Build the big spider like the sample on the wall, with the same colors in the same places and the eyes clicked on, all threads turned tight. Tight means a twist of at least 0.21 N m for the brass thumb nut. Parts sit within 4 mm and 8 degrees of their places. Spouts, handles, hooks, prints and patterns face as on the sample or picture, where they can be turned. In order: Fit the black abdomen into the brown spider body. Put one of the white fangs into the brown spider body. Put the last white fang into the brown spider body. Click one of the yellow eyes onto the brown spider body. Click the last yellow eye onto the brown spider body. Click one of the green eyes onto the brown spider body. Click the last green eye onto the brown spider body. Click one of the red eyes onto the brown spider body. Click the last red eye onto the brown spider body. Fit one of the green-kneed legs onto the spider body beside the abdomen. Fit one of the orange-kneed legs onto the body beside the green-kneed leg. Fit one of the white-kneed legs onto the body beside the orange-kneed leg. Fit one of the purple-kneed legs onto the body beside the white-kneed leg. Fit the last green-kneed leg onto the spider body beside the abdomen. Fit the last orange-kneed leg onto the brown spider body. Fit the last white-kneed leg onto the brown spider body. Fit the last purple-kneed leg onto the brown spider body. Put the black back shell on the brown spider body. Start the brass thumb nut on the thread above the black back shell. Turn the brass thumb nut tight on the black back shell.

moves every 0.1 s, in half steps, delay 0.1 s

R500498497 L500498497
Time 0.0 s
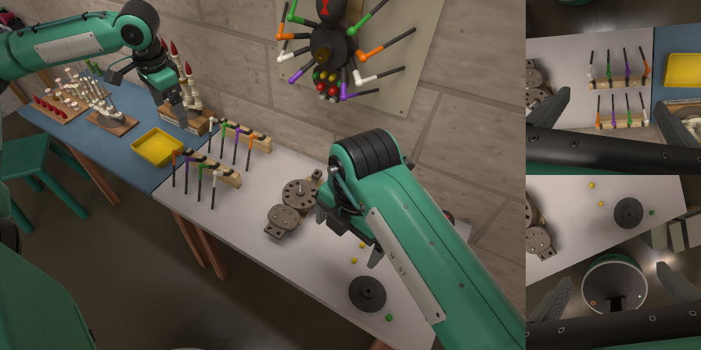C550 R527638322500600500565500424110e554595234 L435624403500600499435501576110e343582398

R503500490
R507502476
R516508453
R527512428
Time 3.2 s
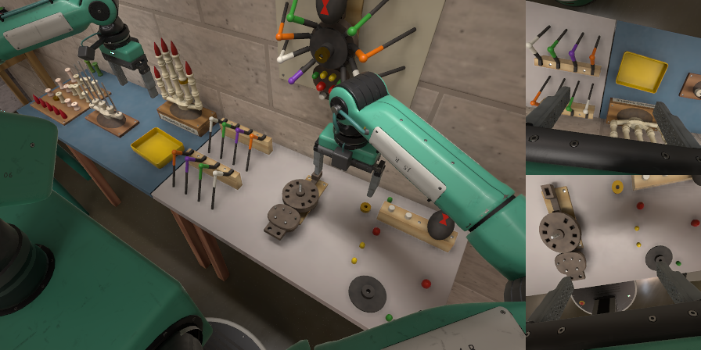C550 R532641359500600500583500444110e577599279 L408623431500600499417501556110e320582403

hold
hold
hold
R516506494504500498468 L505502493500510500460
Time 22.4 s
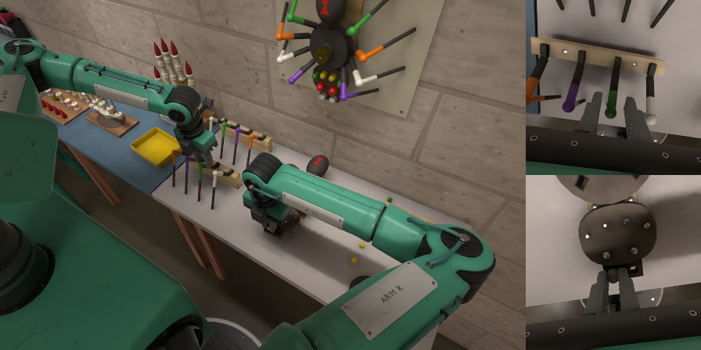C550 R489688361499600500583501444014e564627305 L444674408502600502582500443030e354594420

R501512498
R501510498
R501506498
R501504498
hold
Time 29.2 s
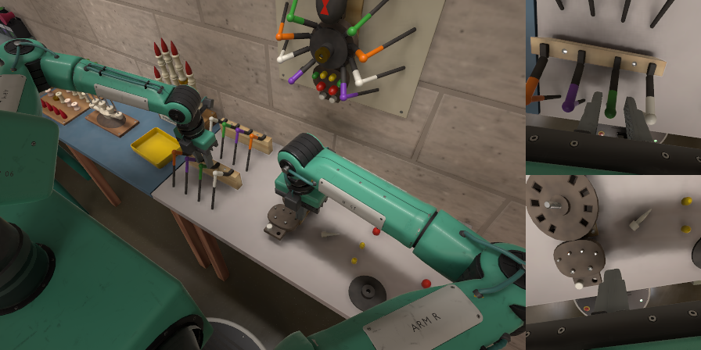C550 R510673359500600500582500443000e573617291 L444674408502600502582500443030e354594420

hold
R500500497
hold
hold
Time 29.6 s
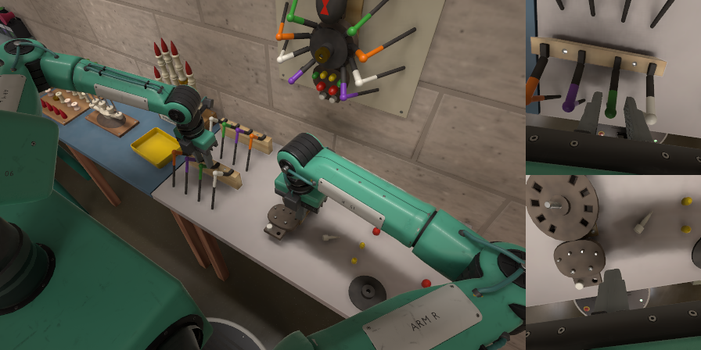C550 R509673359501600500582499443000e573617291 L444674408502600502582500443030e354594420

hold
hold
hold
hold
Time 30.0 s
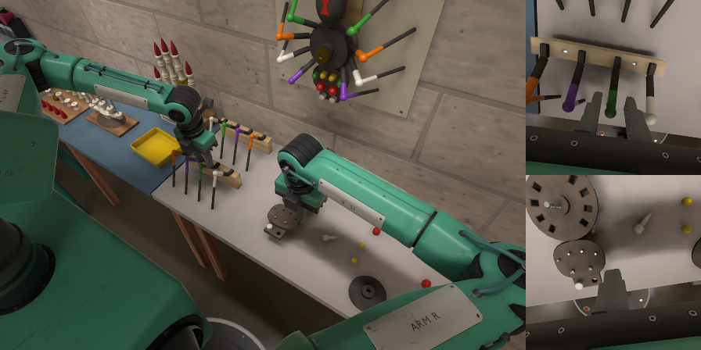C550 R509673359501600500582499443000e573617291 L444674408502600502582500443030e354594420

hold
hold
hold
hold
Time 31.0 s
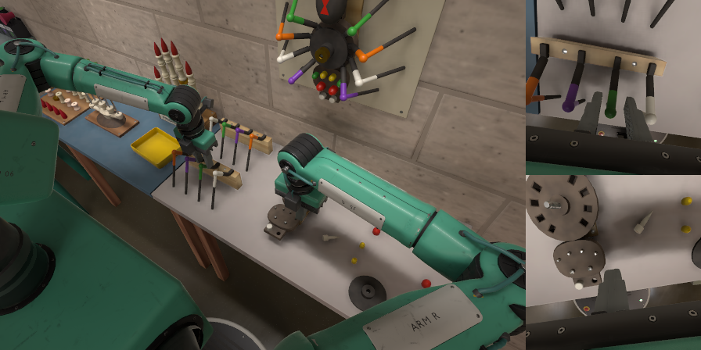C550 R509673359501600500582499443000e573617291 L444674408502600502582500443030e354594420

R513512499508518496500
R524524497513532489500
R536532498517544483500
R542538500518552478500
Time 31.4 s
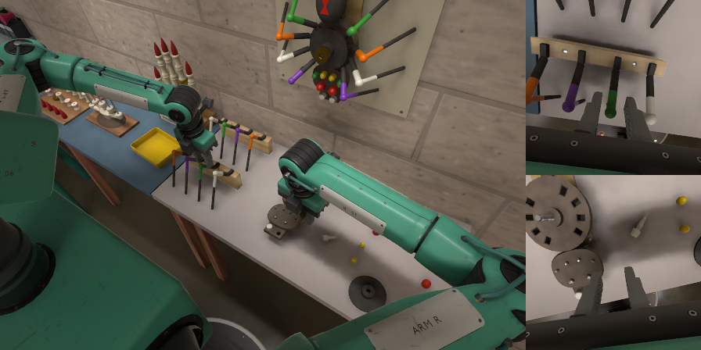C550 R512676359505600505574500433030e573619289 L444674408502600502582500443030e354594420

R543540499516556477500
R544542497515556476500
R542540496513554475500
R535538496509548477500
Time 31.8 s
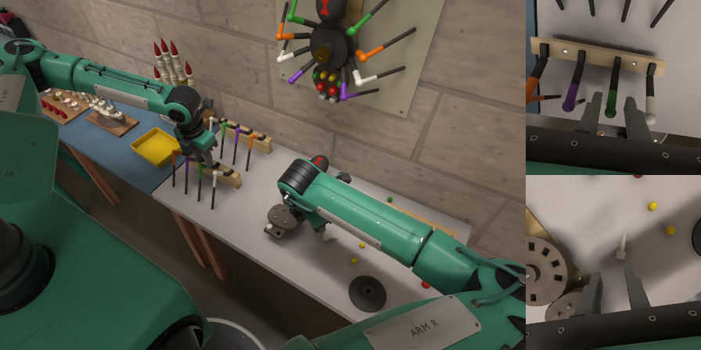C550 R521685359525596511542499409030e573623287 L444674408502600502582500443030e354594420

R523536495507538480500
R513528495505524486500
R505520496501514491500
hold
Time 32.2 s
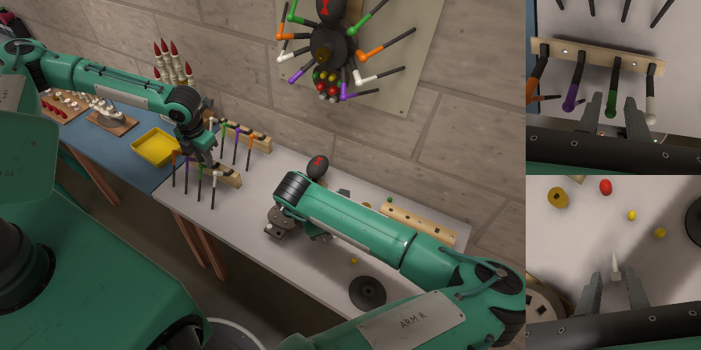C550 R527693358541591506515500401030e571628291 L444674408502600502582500443030e354594420

R501502498
hold
hold
R498504499
R498512499
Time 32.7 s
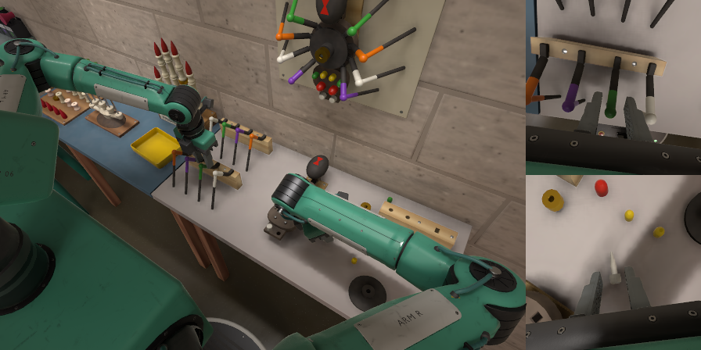C550 R528694358542590505512500401030e570629291 L444674408502600502582500443030e354594420

R500522497500498503500
R501526496
R501522496500498500500
R500514497500498500500
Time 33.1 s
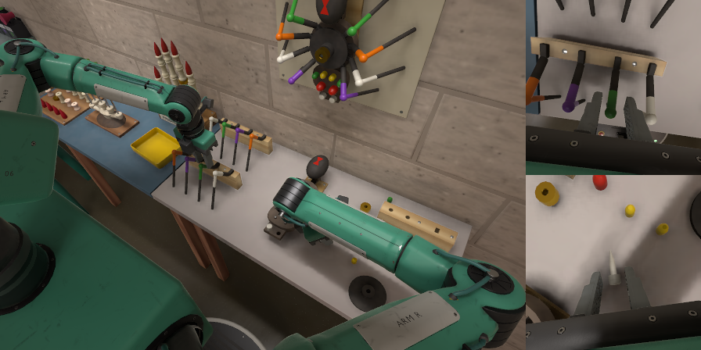C550 R527699358541591506513500401030e570631291 L444674408502600502582500443030e354594420

hold
R500500497500500500470
hold
hold
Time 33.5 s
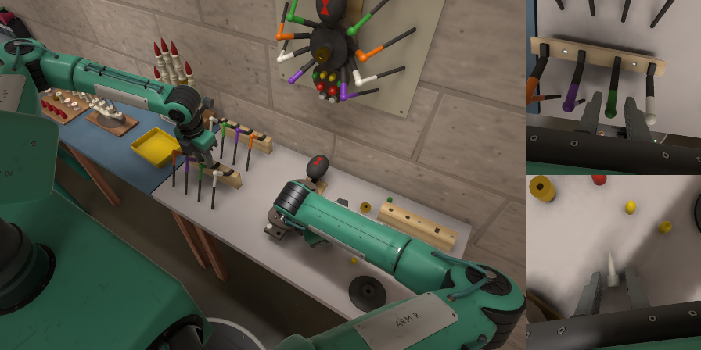C550 R527701358541591506513500401027e570632291 L444674408502600502582500443030e354594420

R500498500
R500496500
R498484499
R500472497
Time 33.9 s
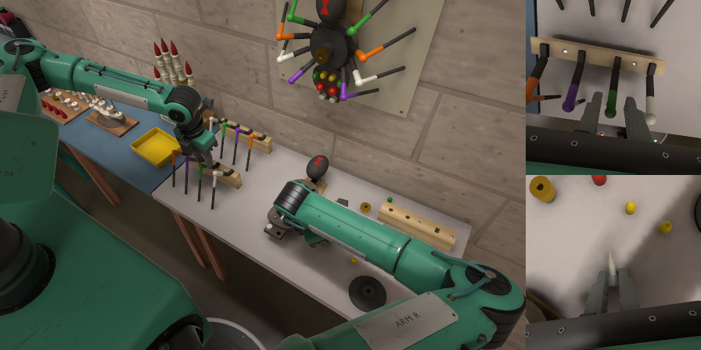C550 R528700358541591506513500401014e570632291 L444674408502600502582500443030e354594420

R500462497
R500456497
R498456499499504504500
R495458497498512513500
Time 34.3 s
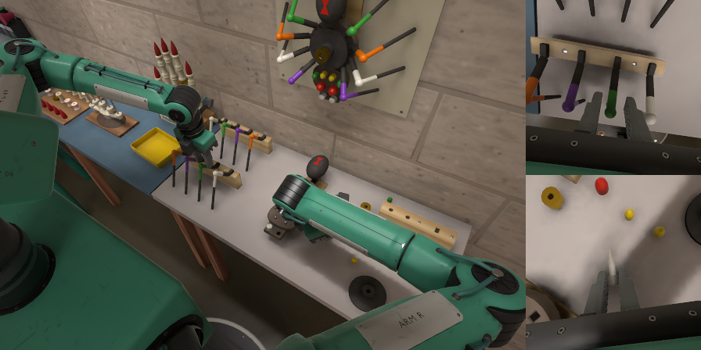C550 R527693358541591506514500401014e571629291 L444674408502600502582500443030e354594420

R481464492499526529500
R467470491501538543500
R455478490504544550500
R448482490506546551500
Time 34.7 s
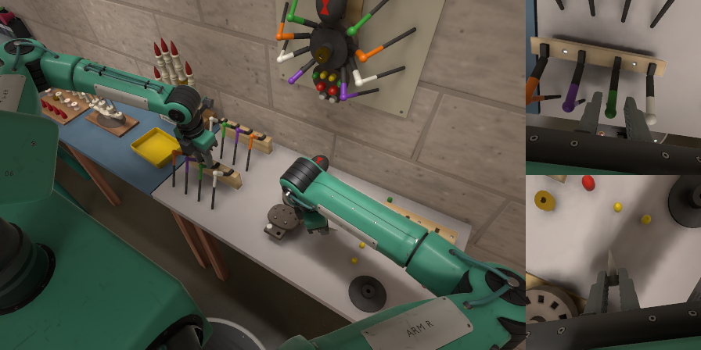C550 R524686357523597500496501400014e572628287 L444674408502600502582500443030e354594420

R444484492511546550500
R447482495516546550500
R449482496521546549500
R450482498525546547500
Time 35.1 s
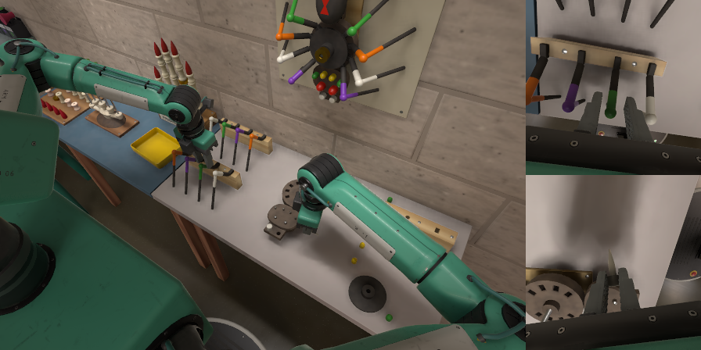C550 R512682356487599506462500407014e574634277 L444674408502600502582500443030e354594420

R448482500529546542500
R452482502533546540500
R454482502537548538500
R459482503539546535500
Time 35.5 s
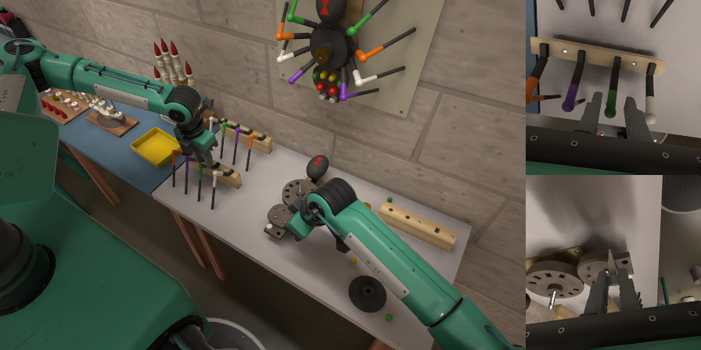C550 R502678356463587534433500426014e574641261 L444674408502600502582500443030e354594420

R466490503538542529500
R478502504537538524500
R488512504527528517500
R494514501514514508500
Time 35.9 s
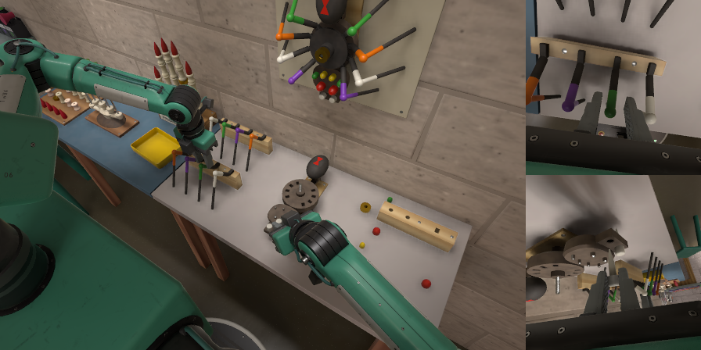C550 R495677357462564567413500451014e570650245 L444674408502600502582500443030e354594420

R497508500506506502500
R500502500
hold
hold
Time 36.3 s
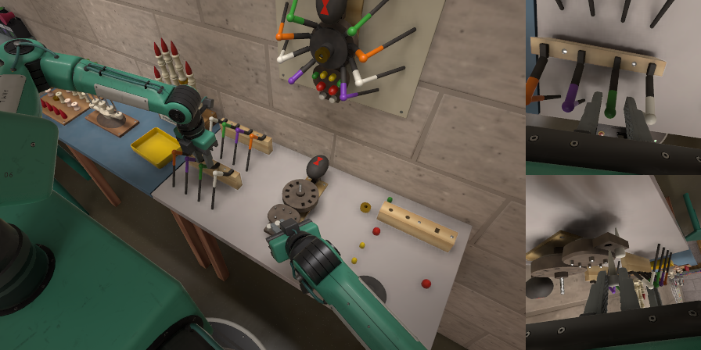C550 R495679357465558574410500457014e567655241 L444674408502600502582500443030e354594420

R498500499
R498504499e502496504
R498508499
R500510500
R497512500
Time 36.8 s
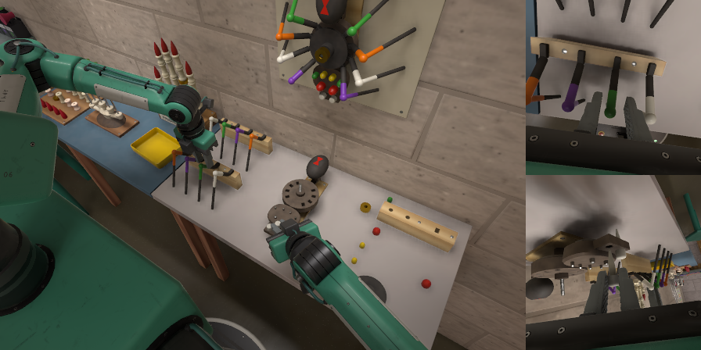C550 R495680357465558574410500457014e567654241 L444674408502600502582500443030e354594420

R498510499
R498510499
R500510497
R498510499
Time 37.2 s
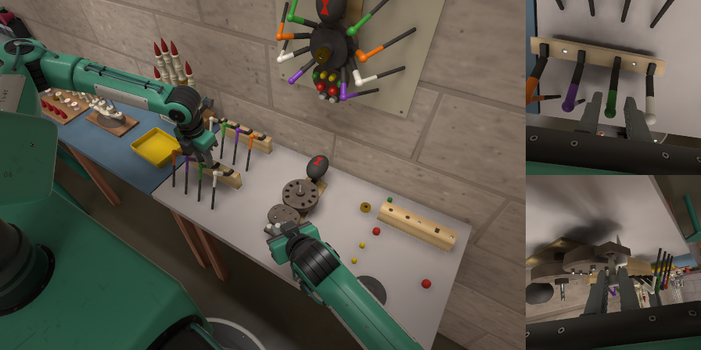C550 R494682358465558574410500457014e566656241 L444674408502600502582500443030e354594420

R500510500
R500510500
R500514497
R498514499
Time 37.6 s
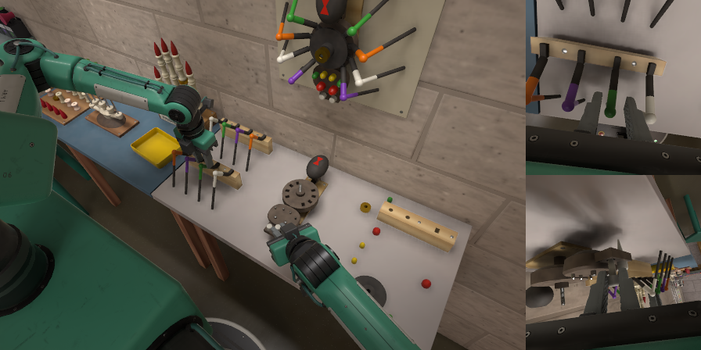C550 R494684358465557574410500457014e566656240 L444674408502600502582500443030e354594420

R498514499
R500514497
R501514498
R500512500
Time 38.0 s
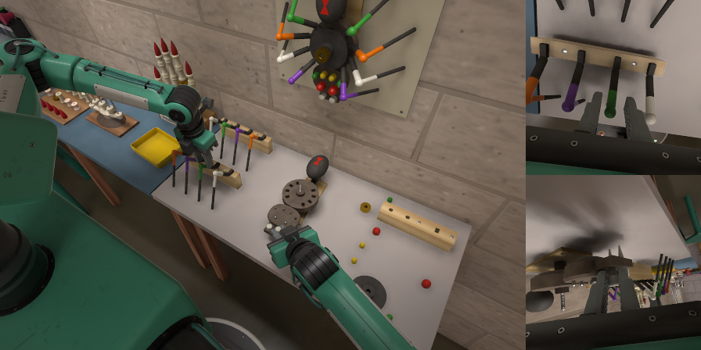C550 R494687358465557574410500457014e565657239 L444674408502600502582500443030e354594420

R498498499500500500500
hold
hold
hold
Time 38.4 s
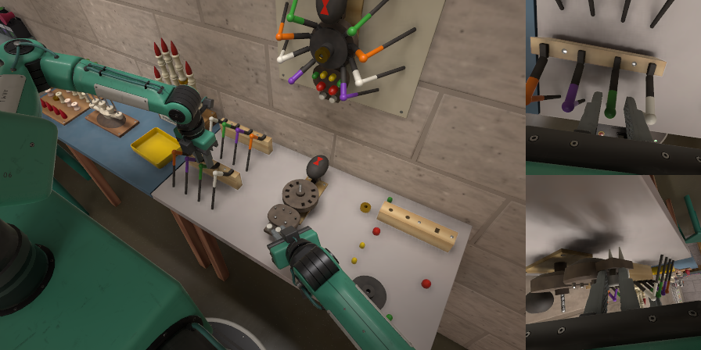C550 R494687358465557574410500457014e565658239 L444674408502600502582500443030e354594420

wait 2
R501500498498500499500
R501500498497500500510
R501500498497500500503
R501496498
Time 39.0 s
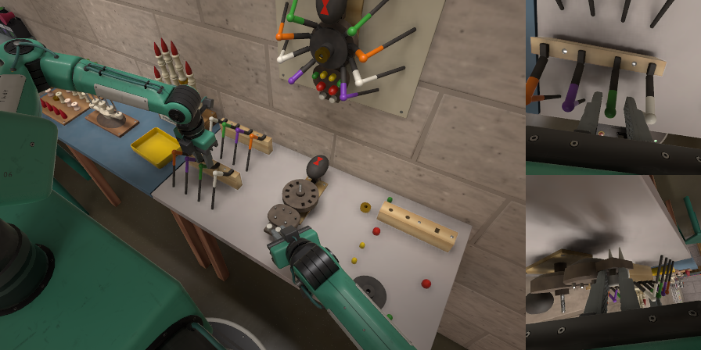C550 R494687358464558573410499457015e565657240 L444674408502600502582500443030e354594420

R503478500
R502462501497502498500
R497472500476502488500
R496490499455500478500
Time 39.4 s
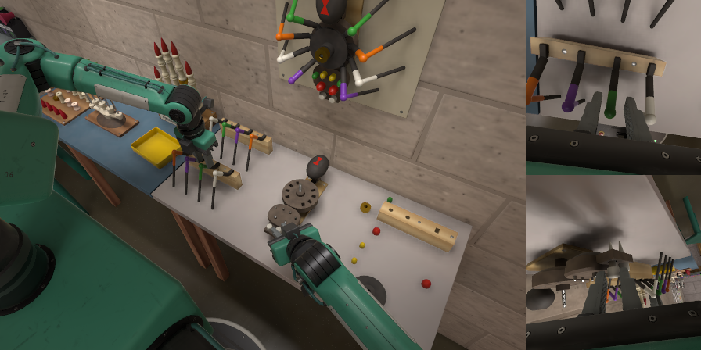C550 R495683358465559573410499457017e566656241 L444674408502600502582500443030e354594420

R497498500444500472500e511480633
R498498499441500473500
R498496496441500473500
R499496494441500473500
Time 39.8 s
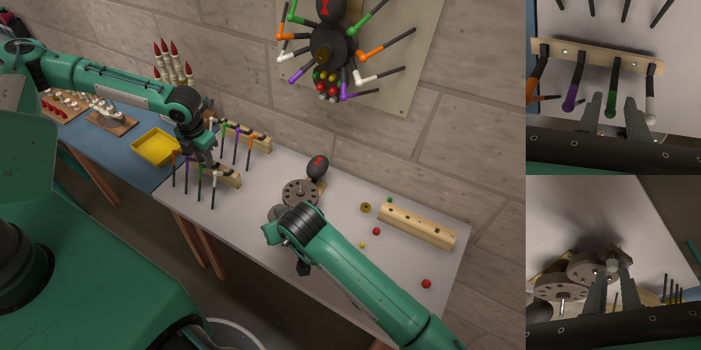C550 R495682358478586545409499458017e568652266 L444674408502600502582500443030e354593420

R502494494442500471500
R502490494445500473483e473454621
R501490496464500482500e483460579
hold
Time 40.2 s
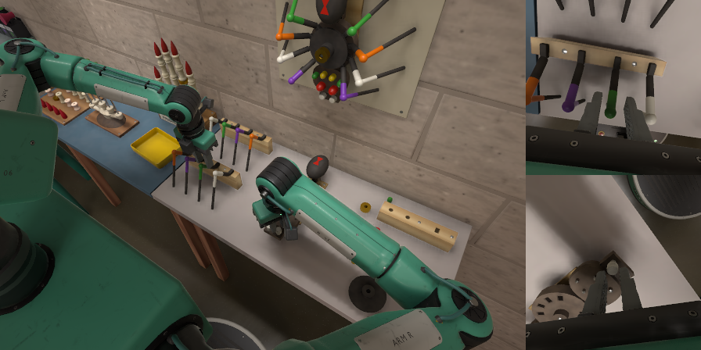C550 R495681357497600505409500458017e564645293 L444674408502600502582500443030e354594420

hold
R501504496
R500524497e504494498
R498540499e508488496
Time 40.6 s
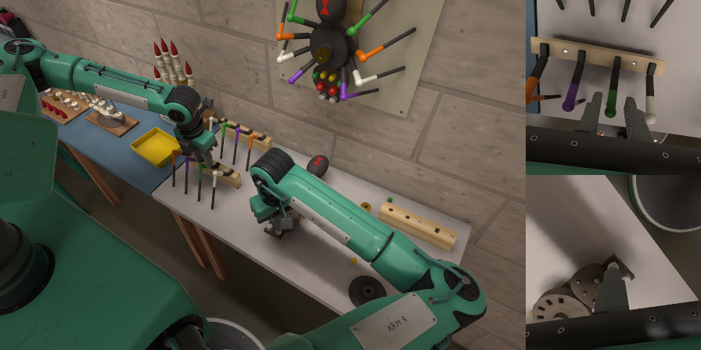C550 R495681357500600499409500458000e563643297 L444674408502600502582500443030e354594420

R500532500e505492496
R501518498
R501514498
R503516500
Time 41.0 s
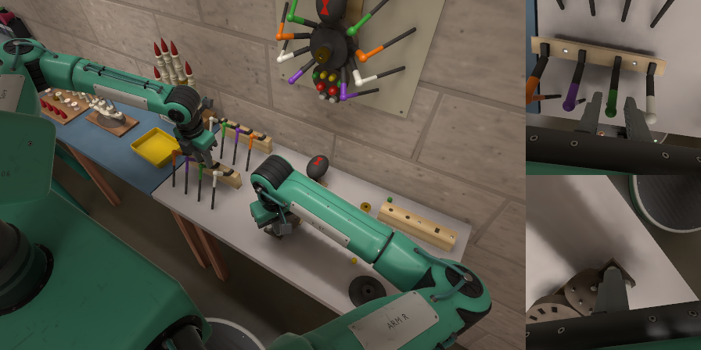C550 R495686357500600500409500458000e564641296 L443674408502600502582500443030e354594420

hold
hold
R503502500
R506486499500498500500
R520474497500494500500
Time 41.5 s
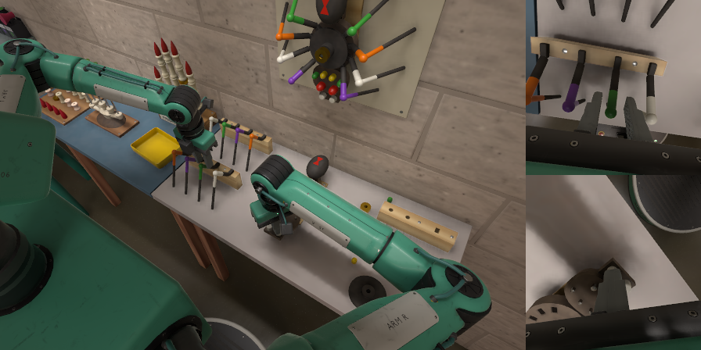C550 R495686357500600499409500458000e564641296 L444674408502600502582500443030e354594420

R539472493500490500500
R573490488500484500500
R604508488500482500530
R622518487500480500500
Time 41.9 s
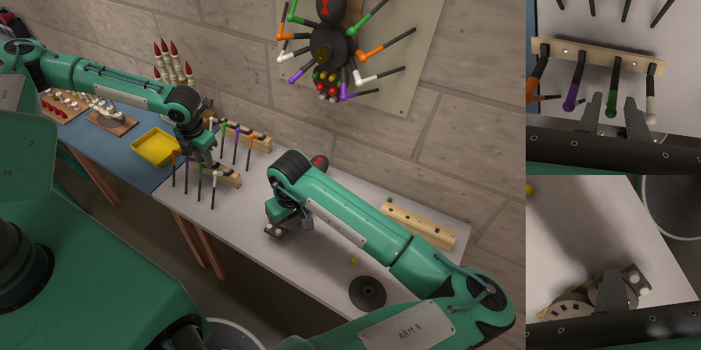C550 R506683356500600499414500450000e568637291 L443674408502600502582500443030e354594420

R628520486500480500500
R628522486502480501500
R624524485502480501500
R608526486501480498500
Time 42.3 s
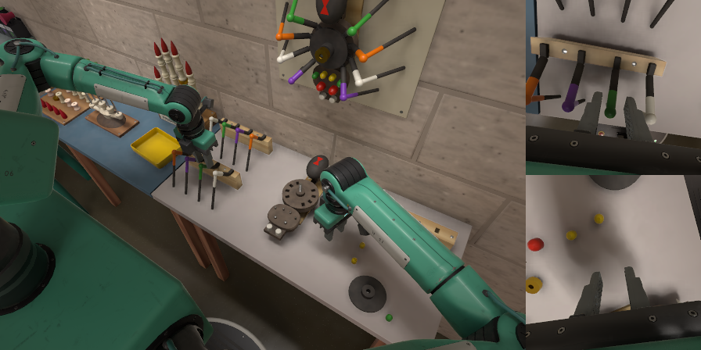C550 R533688353499600499422499438030e575633272 L444674408502600502582500443030e354594420

R586526490501484498500
R551526494500488500500
R522522496500492500500
R504512498
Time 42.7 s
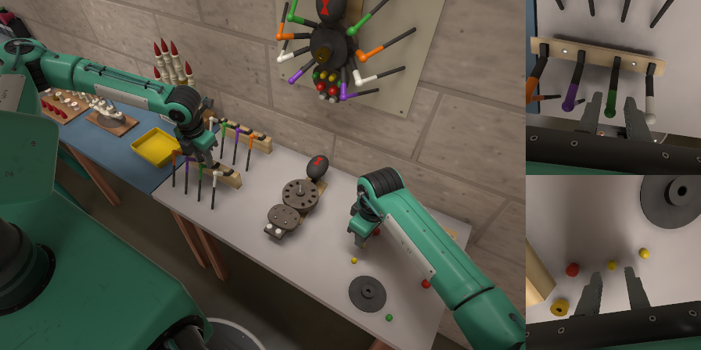C550 R549693352499600499429499429030e577632263 L444674408502600502582500443030e354594420

hold
R498500499
hold
hold
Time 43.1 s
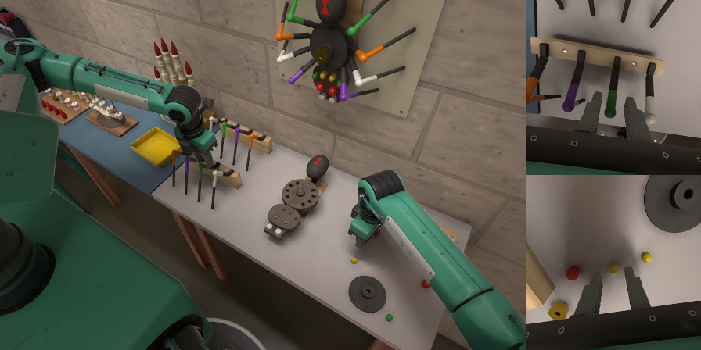C550 R550695351500600499430499429030e577632263 L444674408502600502582500443030e354594420

hold
R499496502
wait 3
R498506499
R498514499
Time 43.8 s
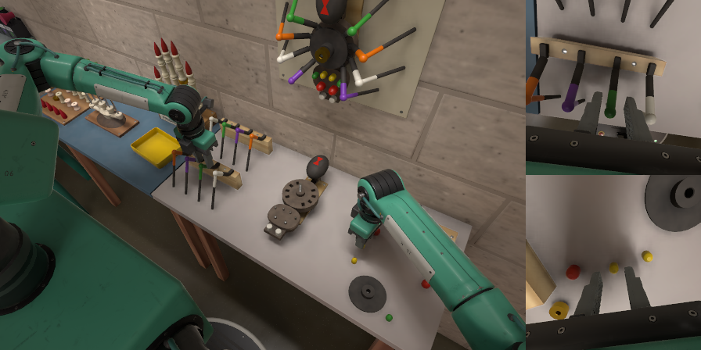C550 R550695352500600499430499429030e577632263 L444674408502600502582500443030e354594420

R497522498501500498500
R498526496
R498524496
R500514497
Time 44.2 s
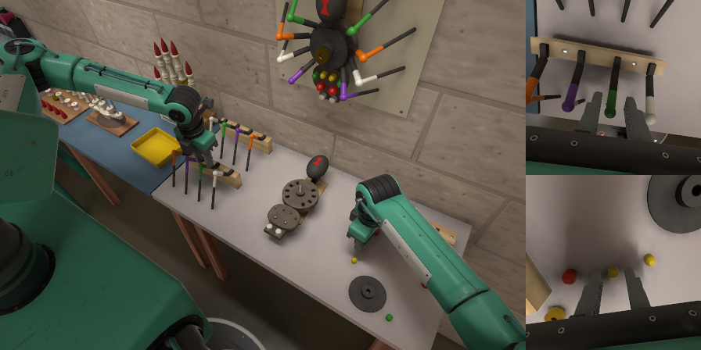C550 R549699352500600500430500429030e576634263 L444674408502600502582500443030e354594420

R498506499
R498500499500500500470
hold
hold
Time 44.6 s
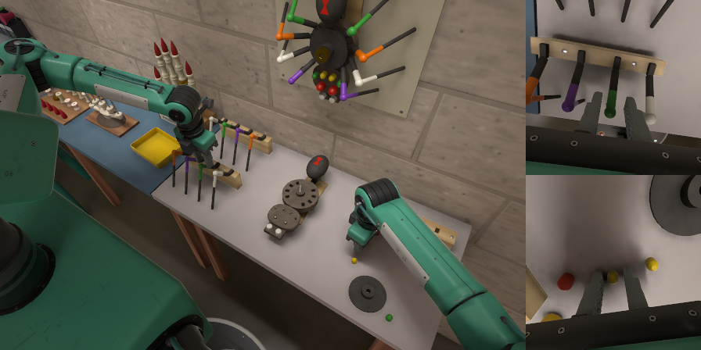C550 R549701352500600500430500429016e576635263 L444674408502600502582500443030e354594420

hold
hold
R500486497
R497472500500498500500
R485462507500492500500
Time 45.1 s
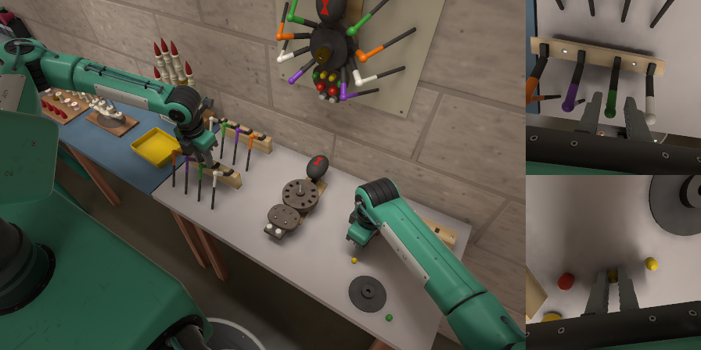C550 R549700352500600500430500429013e576635263 L444674408502600502582500443030e354594420

R466456513500488500500
R438458525500484500500
R413460536500480500500e489496571
R400462544500478500500e483496586
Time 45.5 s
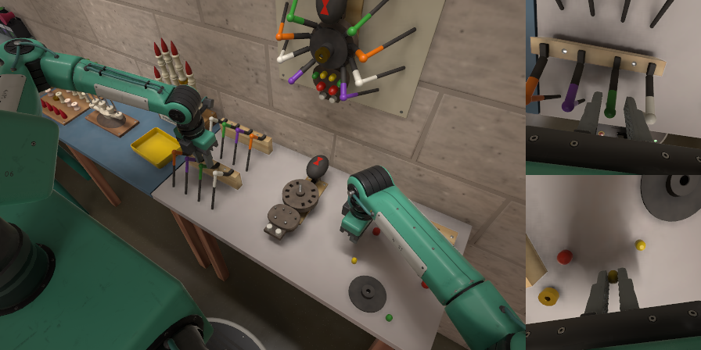C550 R542692355500600500436500423013e576633268 L444674408502600502582500443030e354594420

R394462545500478500500
R393464544500478500500
R397466542500478500500
R402472541500480500500
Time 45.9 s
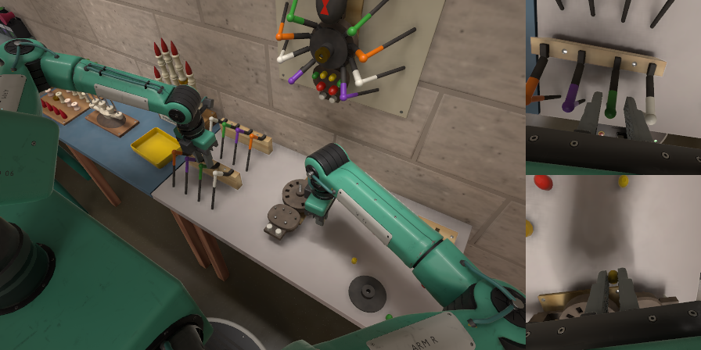C550 R521684364501600500449500414013e571632287 L444674408502600502582500443030e354594420

R412476538500482500500
R430490529500484500500
R450504518502486501500
R473516510502490501500
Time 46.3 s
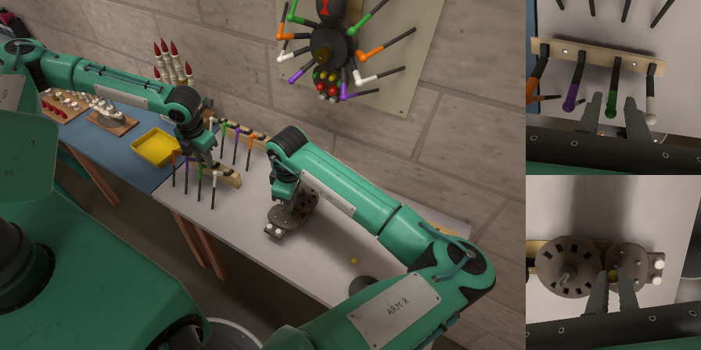C550 R502680373501600499462500408013e563632303 L444674408502600502582500443030e354594420

R490518503502494501500
R500512497
R501504496500498500500
hold
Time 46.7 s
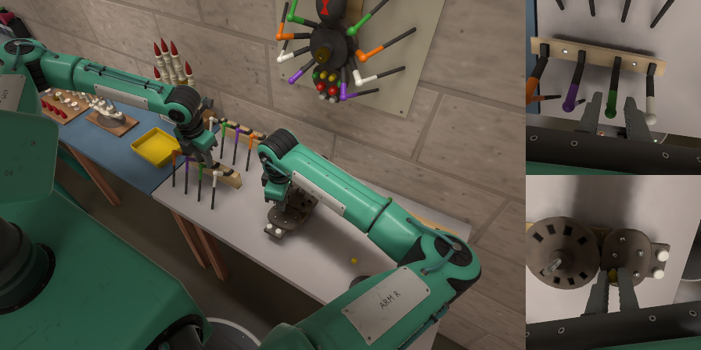C550 R498683374500600500466500406013e561634306 L444674408502600502582500443030e354594420

hold
hold
hold
R502498497
hold
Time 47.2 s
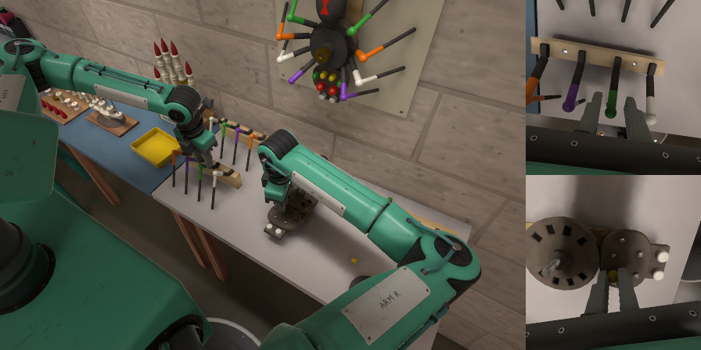C550 R498683374501600500467500406013e561634306 L444674408502600502582500443030e354594420

hold
hold
R501502498
R502504497
R502508497
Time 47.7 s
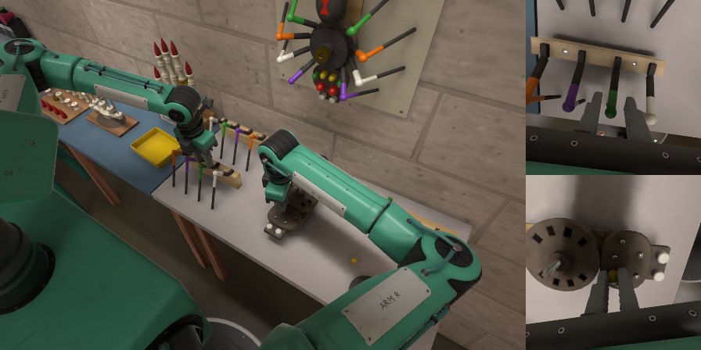C550 R499684374501600500467500406013e561634306 L444674408502600502582500443030e354594420

R500510497
R500508497
hold
hold
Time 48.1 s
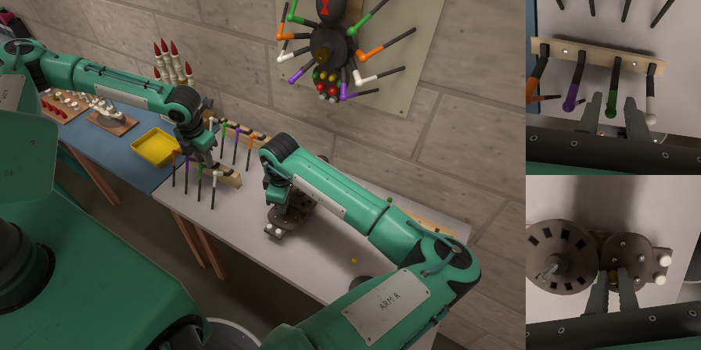C550 R499686374500600500467500406013e561635305 L444674408502600502582500443030e354594420

hold
R500500497
R500502497500500500510
R500502497500500500506
hold
R501490498
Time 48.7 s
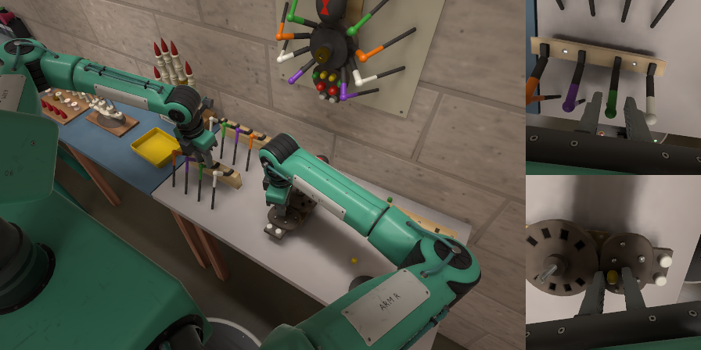C550 R499686374500600500467500406022e561635305 L444674408502600502582500443030e354594420

R501482498
R498478499
R498478499
R500486497
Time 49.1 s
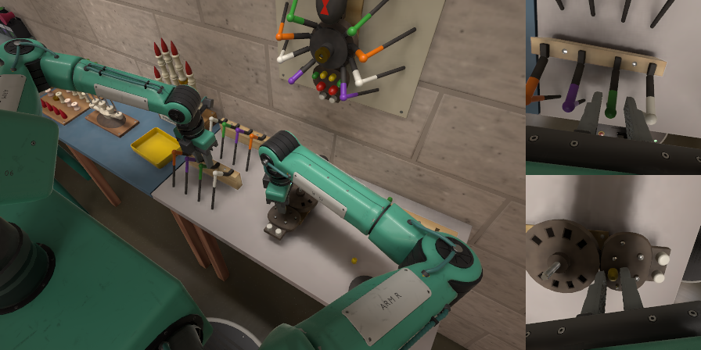C550 R499684374501600500467500406019e561634305 L444674408502600502582500443030e354594420

hold
hold
R501498498500500500481
hold
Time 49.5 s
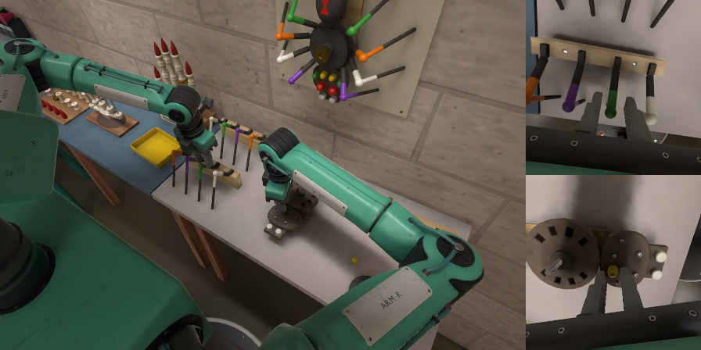C550 R499682374500600500467500406019e562633305 L444674408502600502582500443030e354594420

hold
hold
R500500497
R500506497
